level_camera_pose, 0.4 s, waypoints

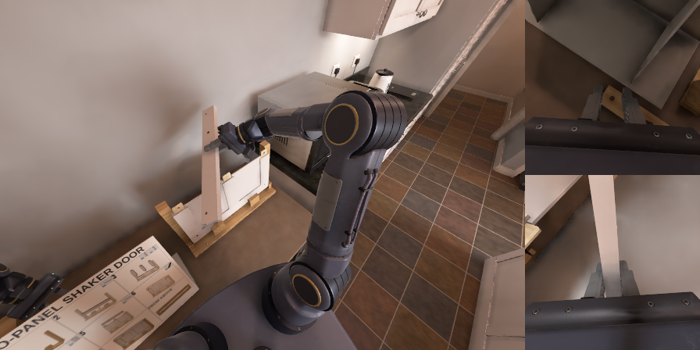R -181 404 469, -89 45 -5, -43 -87 -26, 19. L -639 730 62, 55 82 -16, -28 0 -96, 27. Base. Head -29 49. Camera 1597, 0 75 66, 100 0 0
R455601367411545495457413474019 L340683266555582484472500404027 B500500500 E500500

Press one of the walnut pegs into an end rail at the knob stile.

R455601367411545495458413474001 L340693265
